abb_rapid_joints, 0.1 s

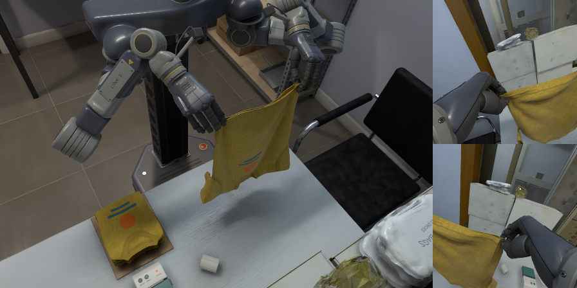R joints 45 94 -34 118 69 -99 69, 447 -125 447, 36 37 -86, 93 -8 36, 0, tips 17 49 120, 22 60 126, 4 55 124, -12 52 122, -28 54 109. L joints 48 95 -35 118 71 -96 69, 446 129 446, 35 -37 -86, -93 -7 -35, 0, tips 15 -46 122, 17 -58 125, 4 -54 123, -12 -51 122, -27 -53 109. Torso joints 504. Base. Camera 875 -441 1070, -48 36 -80, 52 85 7
T_ROB_R: MoveAbsJ [45.0,93.8,-34.1,117.9,68.8,-99.0,69.3], vmax, fine, tool0;
T_ROB_R: g_MoveTo 0.0;
T_ROB_R: Set_thumb [17.0,49.4,119.8];
T_ROB_R: Set_index [21.8,59.9,126.0];
T_ROB_R: Set_middle [3.5,54.5,123.6];
T_ROB_R: Set_ring [-12.1,51.9,121.9];
T_ROB_R: Set_little [-27.7,54.1,109.3];
T_ROB_L: MoveAbsJ [47.9,94.9,-35.1,117.9,71.1,-96.5,69.4], vmax, fine, tool0;
T_ROB_L: g_MoveTo 0.0;
T_ROB_L: Set_thumb [14.8,-46.1,121.6];
T_ROB_L: Set_index [16.7,-57.8,125.5];
T_ROB_L: Set_middle [4.1,-54.2,123.5];
T_ROB_L: Set_ring [-12.3,-50.7,121.7];
T_ROB_L: Set_little [-27.1,-52.5,109.1];
Set_torso [504.0];
Set_base [0.0,0.0,0.0];

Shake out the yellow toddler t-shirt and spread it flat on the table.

T_ROB_R: MoveAbsJ [50.1,96.8,-33.7,120.3,77.5,-98.2,72.7], vmax, fine, tool0;
T_ROB_R: Set_thumb [19.3,68.4,109.3];
T_ROB_R: Set_index [19.9,39.4,117.6];
T_ROB_R: Set_middle [4.4,49.5,121.0];
T_ROB_R: Set_little [-27.6,54.9,109.3];
T_ROB_L: MoveAbsJ [51.0,96.8,-33.5,120.4,78.2,-98.3,72.5], vmax, fine, tool0;
T_ROB_L: Set_thumb [18.7,-70.6,108.3];
T_ROB_L: Set_index [19.6,-38.0,117.4];
T_ROB_L: Set_middle [4.0,-49.2,121.2];
T_ROB_L: Set_ring [-12.3,-51.4,121.7];
T_ROB_L: Set_little [-27.0,-52.5,109.1];
Set_torso [505.1];
Set_base [-0.2,0.0,0.0];
